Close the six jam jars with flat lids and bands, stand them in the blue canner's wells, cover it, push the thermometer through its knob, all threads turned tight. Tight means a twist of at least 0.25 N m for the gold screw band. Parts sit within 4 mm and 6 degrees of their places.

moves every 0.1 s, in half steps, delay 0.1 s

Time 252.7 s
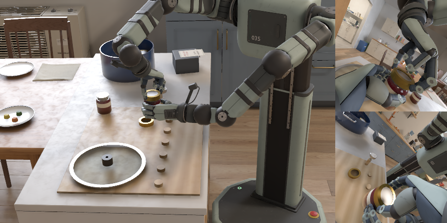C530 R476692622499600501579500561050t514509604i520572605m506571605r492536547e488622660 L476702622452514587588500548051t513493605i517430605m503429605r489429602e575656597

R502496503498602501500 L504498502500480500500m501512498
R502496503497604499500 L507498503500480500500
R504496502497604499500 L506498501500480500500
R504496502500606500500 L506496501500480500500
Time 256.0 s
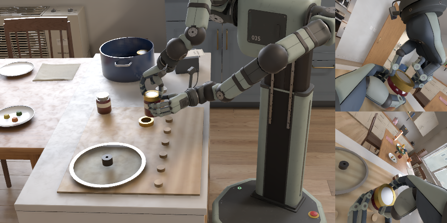C530 R477693623499600499417500556049t509511604i520573605m506572605r492536547e525597652 L477701622405514526527501596051t512493605i518430606m504429606r489430602e572654600

L500502500500494500500
R504494502499506498500 L500502500500494500500
Rt511538487i497477497
hold
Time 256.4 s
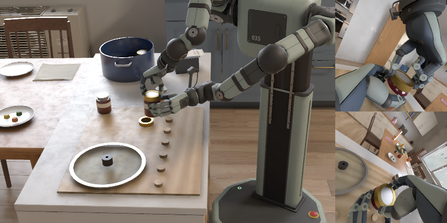C530 R477693623499600498419501558049t510511604i520573605m506572605r492536547e525597652 L477701622404514524524501597051t512493605i518430606m504429606r489430602e572655600

hold
R506494501502494499500 Lt501478497i500511499m500506499r500503500
R506494501502488499500 Lt500501500i500501500m500501500r500501500
R504494500500490500500 Li500499500m500499500r500499500
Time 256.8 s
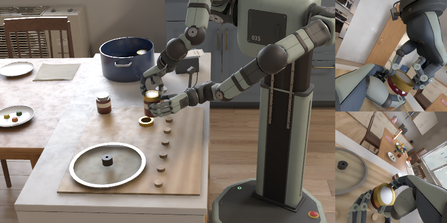C530 R477693623500600499417500555049t512511604i521573605m506571605r492536547e525596652 L477701622404514524524501597052t512494604i518430606m504429606r489429602e572655600

hold
Lt500499500i500499500m500498500r500498500
Rm501482496 Lt499500500i500499500r500498500
Rt500540487m501483496 Lt500504500i500496500m500495500r500495500
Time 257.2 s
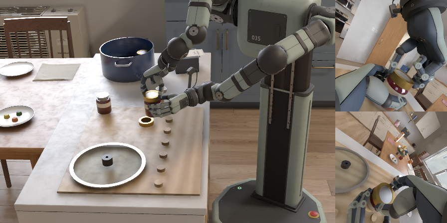C530 R477693623500600499415501553049t519510604i519573605m504569605r492536547e525596653 L477702622404514523523501597056t512496604i518427606m504427606r489428602e572655600

L506496501t500508500i499492500m500492500r500492500
L522492498500506500500i499487499m500490499r500490500
Rt498539487i498478497 L543488489500514500500t501504500i500492500r500493500
R504496502 L567482475500524500500i500498500m500498500r500498500
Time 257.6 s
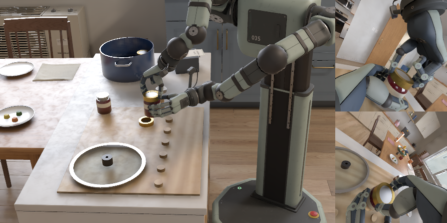C530 R477693623500600499415501553049t519510604i519573605m505569605r492536547e525596653 L479701622404514526526500597073t512503604i518416605m503418605r489419602e573651598

R503496505 L583472463500532500500t501499500i500504500m500501500
R497496521500504500500t499539487i499478497m501482495 L588458445500538500500i500504500m500503500
R489496543500508500500 L584448439500542500500m500502500
R477496579500514500500 L578444436500542500500
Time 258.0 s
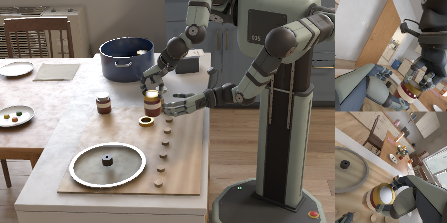C530 R476692625500600499416501555049t516510604i519573605m505570605r492536547e524595654 L496695613413514547548500588071t513503604i518419605m503419605r489418602e580633592

R468496609500520500500t499539487 L567446442500538500500
R462496629500524500500 L551458457500530500500
R460496638500524500500 L533472474498520501500
R460496640500524500500 L516486487498510501500
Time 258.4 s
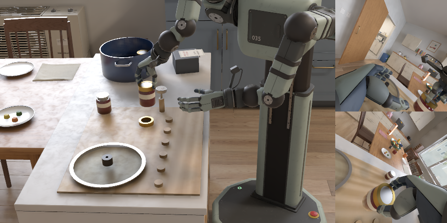C530 R469692648500600499425501566049t512510604i520573605m506571605r492536547e515589666 L509685602427514567568500574071t513502604i518419605m503419605r489418602e590624587

R459496639500524500500 L505496497500504500500
R459496636500526500500
R462496636501526502500
R462494636501524502500
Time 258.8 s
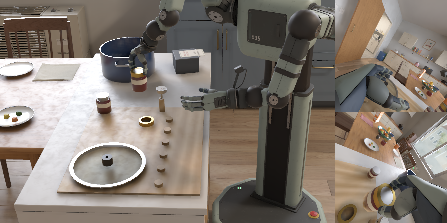C530 R460692677500600498438501579049t511510604i520573605m506571605r492536547e505586681 L510684601429514569570500572071t513502604i518419605m503419605r489418602e590624587

R462494636501524502500
R461494635501524502500t505539488m499480495
R461494635501526502500
R461494635500526500500e475510547
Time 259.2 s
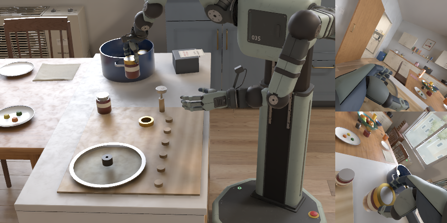C530 R452692705499600499453501588049t511510604i520573605m505571605r492536547e499586696 L509684602429514569570500572071t513502604i518419605m503419605r489418602e590624587

R462494636500524500500e480514517
R461492635501524502500e477520501 L504498500
R461492635501524502500e466526514
R462492636501526502500e459532540
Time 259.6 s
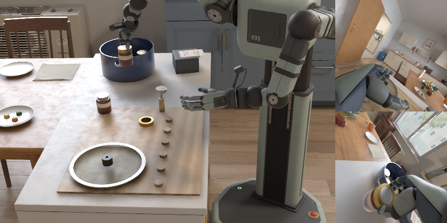C530 R443691734499600498470501595049t511510604i520573605m505571605r492536547e493589701 L510684601429514569570500572071t513502604i518419605m503419605r489418602e591624587

R461494639501526502500
R461494639501524502500t506539487
R462494636501524502500
R463492634501524502500
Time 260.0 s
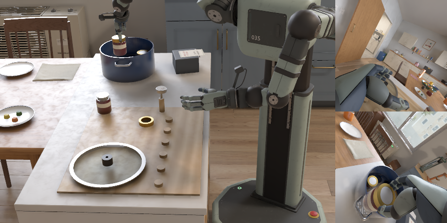C530 R434691762499600498488502599049t512510604i520573605m505570605r492536547e485598714 L509684602429514569570500572071t513502604i518419605m503419605r489418602e590624586

R463494631503524501500
R465498623503522501500
R470502608501520502500
R480504572501514502500
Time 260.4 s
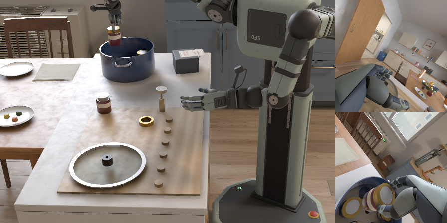C530 R426692789500600499505501600049t514510604i520573605m504570605r492536547e478614726 L509684601429514569570500572071t513502604i518419605m503419605r489418602e591624586

R491504537
R497500514
R501496502501500502500t502539487
hold
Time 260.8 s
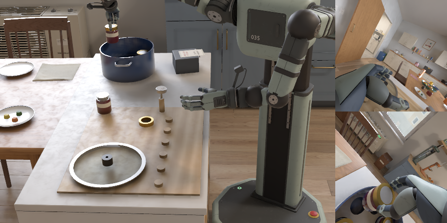C530 R424693797499600499510501600049t514510604i520573605m504570605r492536547e477620729 L510684601429514569570500572071t513502604i518419605m503419605r489418602e591624586

hold
hold
hold
hold
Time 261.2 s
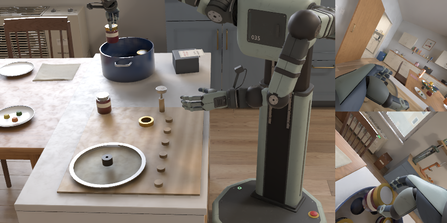C530 R423693797499600499510501600049t513510604i520573605m504570605r492536547e477620729 L509684602429514569570500572071t513502604i518419605m503419605r489418602e591624586

R503494498
hold
hold
hold
R504510500
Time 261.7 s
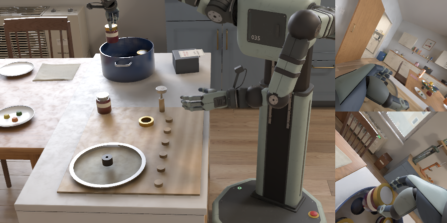C530 R423693796499600499510501600049t513510604i520573605m504570605r492536547e477620729 L510684601429514569570500572071t513502604i518419605m503419605r489418602e591624586

R506528498502500499500
R509552499
R507566500
R504574500
